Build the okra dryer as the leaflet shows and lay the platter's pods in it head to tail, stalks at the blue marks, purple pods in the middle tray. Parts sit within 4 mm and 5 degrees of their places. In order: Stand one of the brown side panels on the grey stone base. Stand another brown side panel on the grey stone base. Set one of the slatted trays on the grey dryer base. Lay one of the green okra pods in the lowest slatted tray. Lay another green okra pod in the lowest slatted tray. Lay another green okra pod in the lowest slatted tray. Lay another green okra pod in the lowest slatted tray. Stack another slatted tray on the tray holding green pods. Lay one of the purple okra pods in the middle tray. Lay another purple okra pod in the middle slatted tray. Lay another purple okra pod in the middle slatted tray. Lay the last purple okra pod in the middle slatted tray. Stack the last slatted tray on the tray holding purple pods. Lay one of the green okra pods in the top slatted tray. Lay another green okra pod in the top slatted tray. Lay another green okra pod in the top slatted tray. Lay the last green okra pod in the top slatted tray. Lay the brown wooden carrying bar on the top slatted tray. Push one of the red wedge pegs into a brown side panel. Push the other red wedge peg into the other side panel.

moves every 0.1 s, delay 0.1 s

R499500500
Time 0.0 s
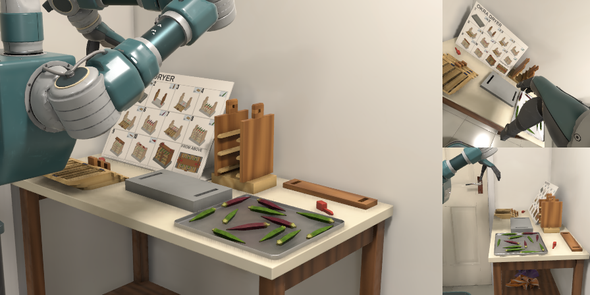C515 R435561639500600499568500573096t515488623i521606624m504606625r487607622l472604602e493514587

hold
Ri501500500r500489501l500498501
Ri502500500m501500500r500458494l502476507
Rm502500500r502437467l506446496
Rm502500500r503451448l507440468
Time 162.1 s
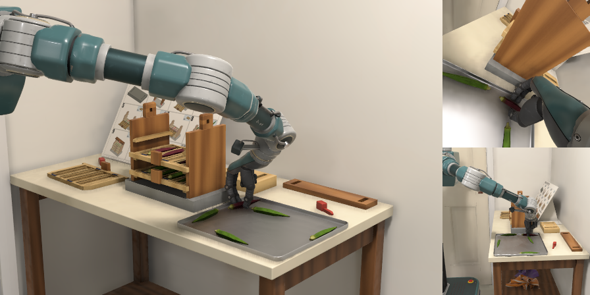C515 R512638646500600500438500579020t515529624i524565625m507564625r490540566l479539560e490552570

hold
Rt500505500i500495500m500495500
hold
Ri500495500m500494500
Rt500505500i500495500m500494500
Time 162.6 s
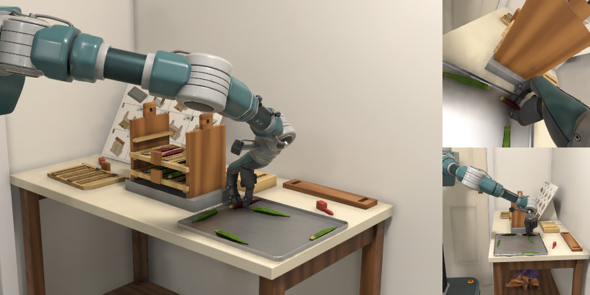C515 R512638646500600500438500579013t515531625i524560625m507559626r490540566l479539560e490551570

Rt500501500i500495500m500497500
R498502500t501503499i500499499m500498499
Rt501508498i499498499m499497498r500500499l500500498
Rt501509497r500500497l501500497
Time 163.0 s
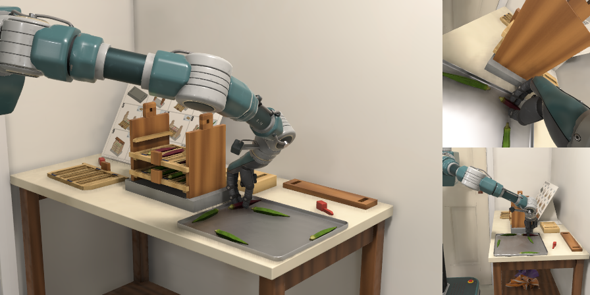C515 R512638646500600500438500579012t515531625i524558625m507557625r490540565l478539559e490552570

Rt500510497i499497499
Rt500509498m500497499r500500497l501501497
Rr500500497
Rl500500498
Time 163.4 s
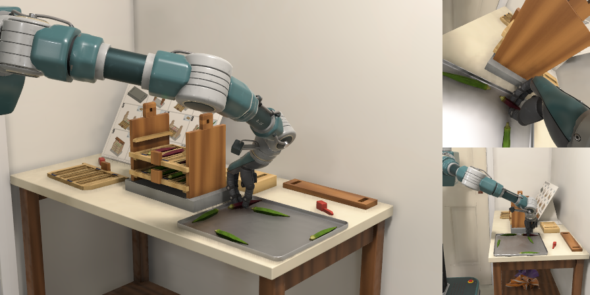C515 R512638646500600500438500579011t515532624i524558625m506557625r491540561l479540555e490552570

Rr500500497l500500498
R498493499
R498478499
R499458501499500501500r499501499l500501499
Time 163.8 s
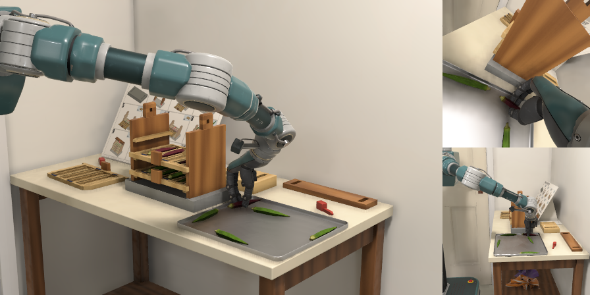C515 R512634646500600500438500579010t515532625i524558625m506557626r491540559l479540553e490550568

R499442503498499502500e504474497
R499435505496499504500e503470502
R498433507494498505500r500502499
R496434509492498506500
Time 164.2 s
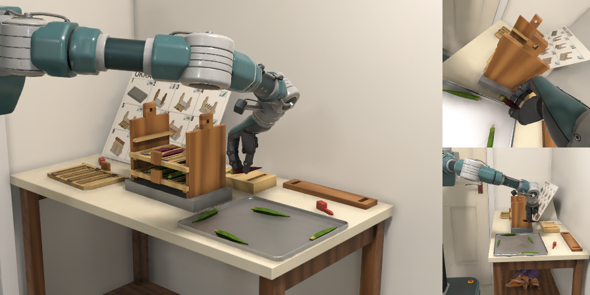C515 R512609647495600495437501578010t515532625i524558625m506557626r490541558l478541553e492538568

R494435511492498507500
R488437514492497507500e499475524
R480442518493496506500
R469453523493496505500
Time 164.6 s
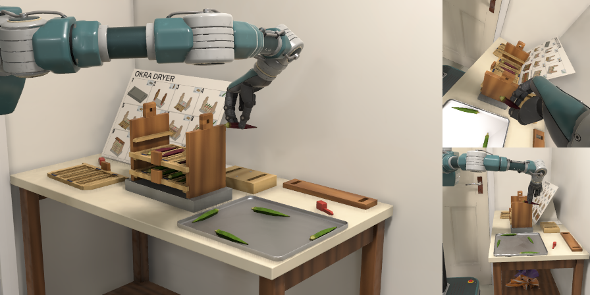C515 R508583653486598484434503575010t515532625i524558625m506557626r490543557l479541552e492528576

R458470527494496504500
R452490528495496503500e497493523
R451510526496496503500e497500521
R455529521497497503500e498510517
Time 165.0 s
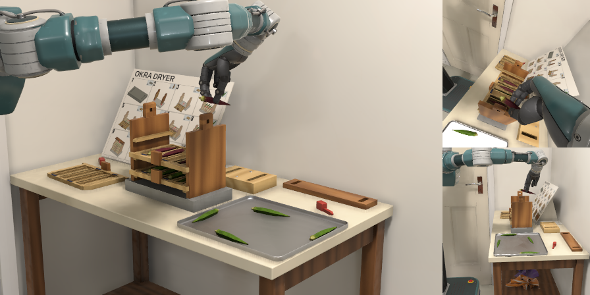C515 R489577664483595475429505570010t515532625i524558625m506557626r490543557l479541552e490525585

R461545514498497502500e499518514
R469554508
R476557504500499501500
R484549502
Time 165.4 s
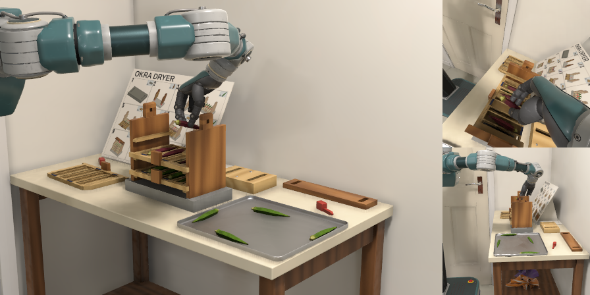C515 R476598668481594473427505568010t515532625i524558625m506557626r490543557l479541552e490534590

R491537501500499500500e498517507
R496522501
R497509500t499508497
hold
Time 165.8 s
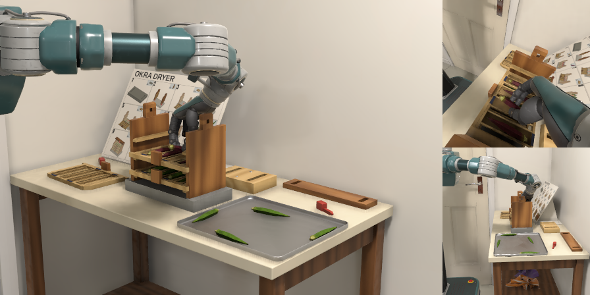C515 R474609669481594472426505567010t514532624i524558625m506557626r490543557l479541552e490539592

R499499499
hold
R499500500501499500500
R499501499501498500500
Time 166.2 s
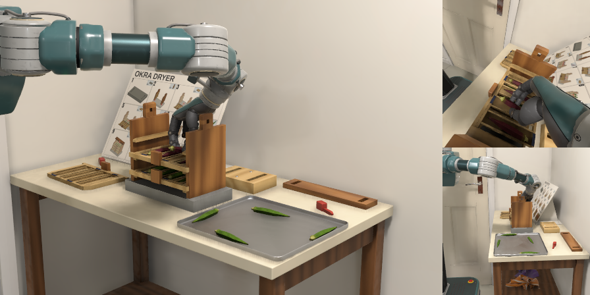C515 R474609669482594473426505567010t514532624i524558625m506558626r490543557l479541552e490539592

R499502499501498500500
R499502499
R499502500500499500500
hold
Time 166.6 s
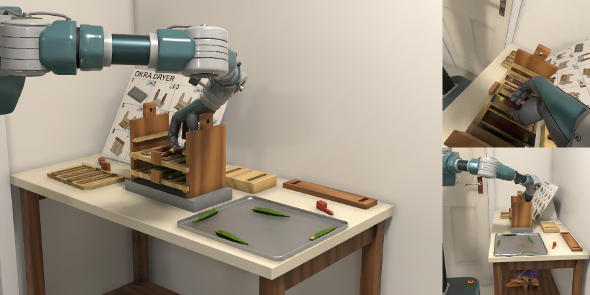C515 R474611668482595473424504565010t514532624i524558625m506558626r490543557l479541552e490540592

hold
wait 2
Rt501508498m500496498
R498499499
R498500499
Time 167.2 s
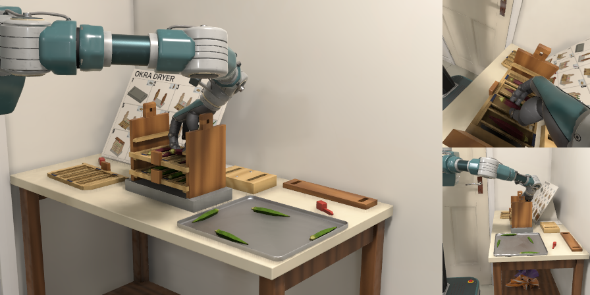C515 R474611668482595473424504565010t514532624i524558625m506557625r490543557l479541552e490540592

hold
hold
hold
Rt500504499i500498499m500498499
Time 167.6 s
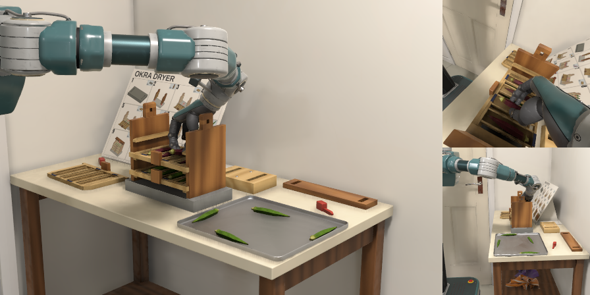C515 R474611668482595473424504565010t514532624i524558625m507557625r490543557l479541552e490540592

Rt499500500i500499500m500499500
Rt500499500i500501500m500501500
Rt500499500i500502500m500502500
Rt500498500i500503500m500503500
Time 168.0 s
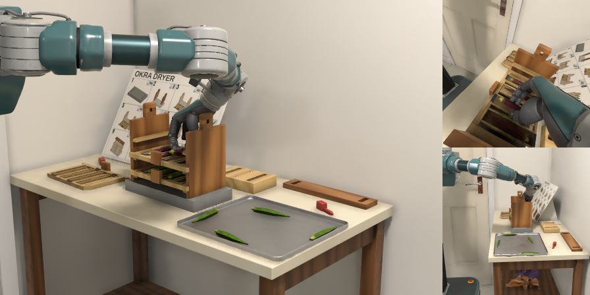C515 R474611668482595473424504565014t514530624i524559625m507559625r490543557l479541552e490540592

Rt500497500i500503500m500503500
Rt501498500i500504500m500505500r500500502l500500502
Rt501500500r500500503l500500503
Rr500498506l500500503
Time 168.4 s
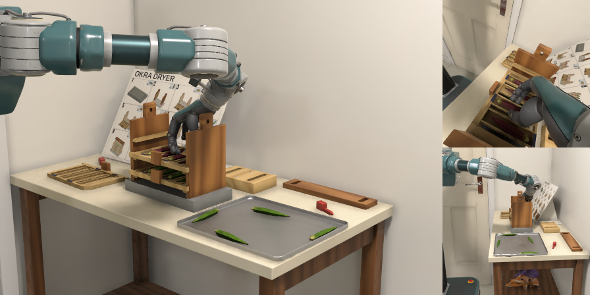C515 R474611668482595473424504565020t514528624i524563625m507563625r490542559l478541554e490540592

Ri500501500l501498503
Rl501498503
Rr500500502l500499503
Rr500500502l500500502
hold
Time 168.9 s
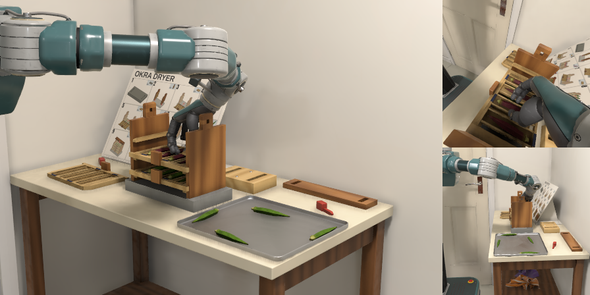C515 R474611668482595473424504565021t514529624i524564625m507565625r490540565l478539559e490540592

hold
R497482501500501500500
R495465503500503499500e502482494
R489449509501510498500e502472489
R481443515501518497500e501466488
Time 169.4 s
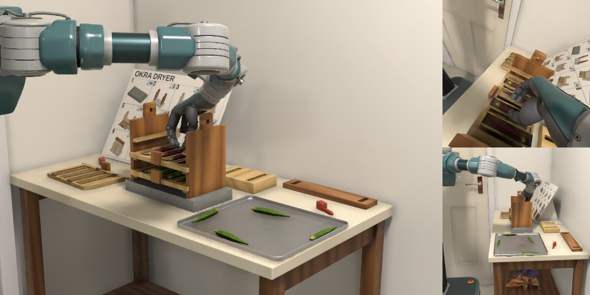C515 R473602669482595474427505568021t514529624i524564625m507565625r490540566l479539559e490533590

R473441521501524495500
R467447526501528493500
R460460531500532492500e490455507
R455474535499534492500e482448522
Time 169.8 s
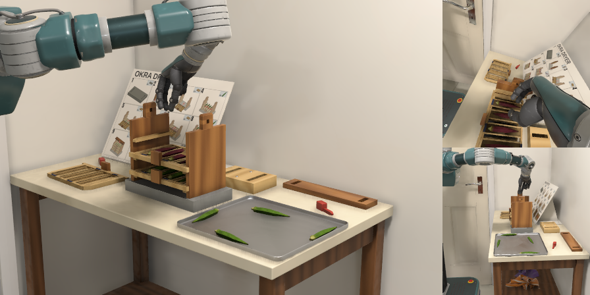C515 R462579679482597482456509589021t514529624i524564625m507565625r490540566l479539559e488516589

R454495536499532492500e473448537
R456512536498530492500
R459528536497530493500
R461538537497529494500e450479568
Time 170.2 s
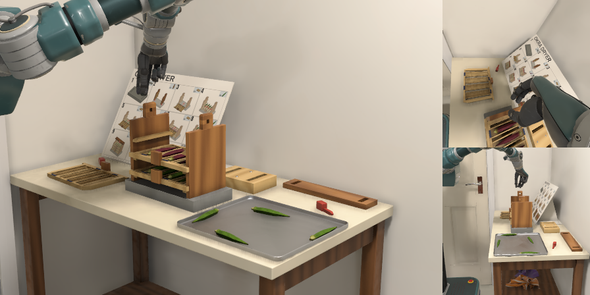C515 R445578694486598486501514599021t514529624i524564625m507565625r490540566l479539559e473496608

R463546536496528494500e461511566
R464549535496528495500e474540560
R466551534497527496500e480560554
R467552533497526497500e479571548
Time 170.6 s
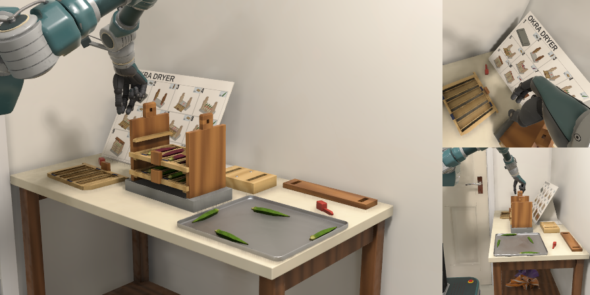C515 R430597709488598485540519590021t514529624i524564625m507565625r490540566l479539559e460507634

R471554529497523498500e478578539
R475555524497520498500e477581529
R483548515498514499500e480570517
R491537506499508499500e486551508
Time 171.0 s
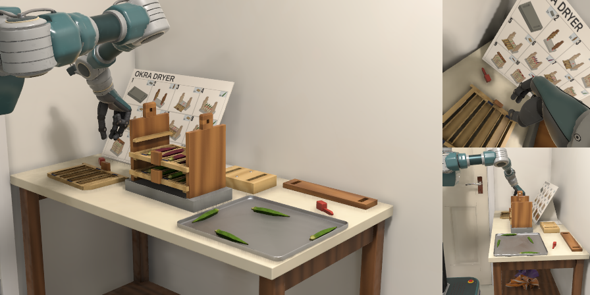C515 R419619721486598484565521573021t514529624i524564625m507565625r490540566l479539559e451538646

R498522501500504499500e494529501
hold
hold
hold
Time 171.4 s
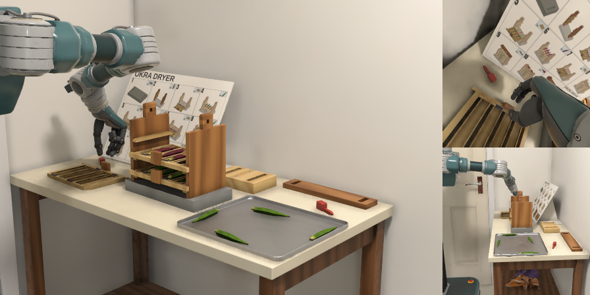C515 R418626722486598485569520569021t514529624i524564625m507565625r490540566l479539559e450545647

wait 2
R500501499
hold
R500500499
hold
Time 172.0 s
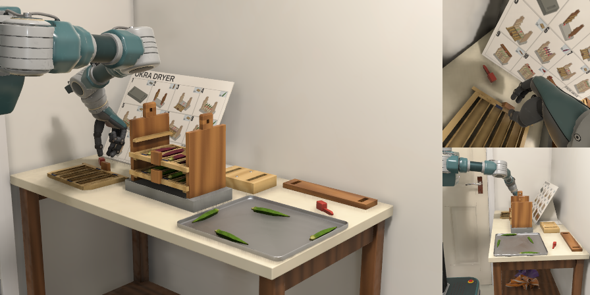C515 R418627722486598485569521569021t514529624i524564625m507565625r490540566l479539559e450545646

hold
R499510498e499513499
R500520496e500525496
R500523496e499529495
R500517498e498523496
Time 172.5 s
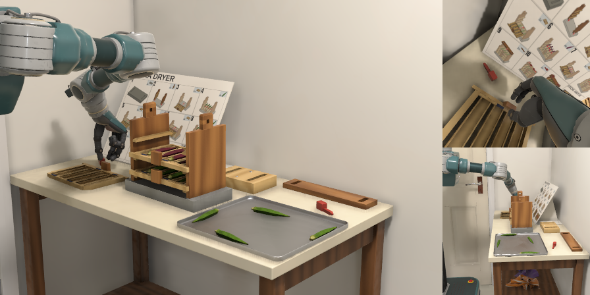C515 R418632721486598484569521569021t514529624i524564625m507565625r490540566l479539559e450552645

R499509499500501500500e498515497
hold
R499500499500500500500
hold
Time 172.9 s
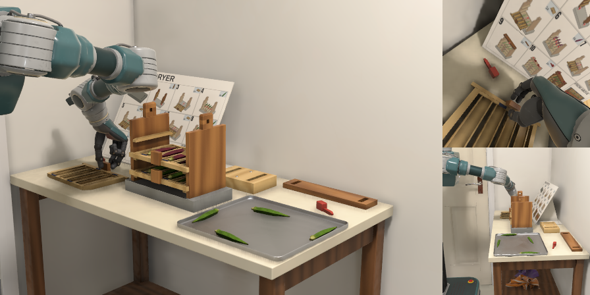C515 R418636721486598484569521569021t514529624i524564625m507565625r490540566l479539559e450556644

Rt501507500i497495500m498494500
Rt501510500i498494499m498491497
Rt501511500i498493499m498491497
Rt501511499i499492498m499491496
Rt502516496i499492498m500490495
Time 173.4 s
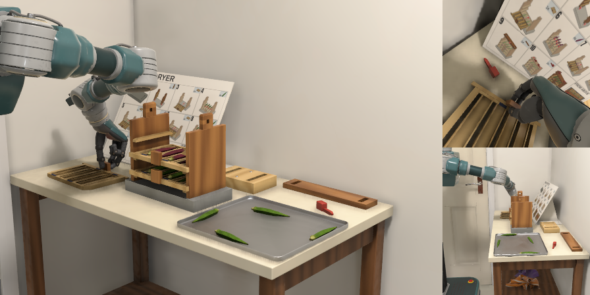C515 R418636721486598484569521569009t515535626i521559625m504558624r490540566l479539559e450556644

Rt502520494
Rm500491495
Rt501521493
Ri500493497
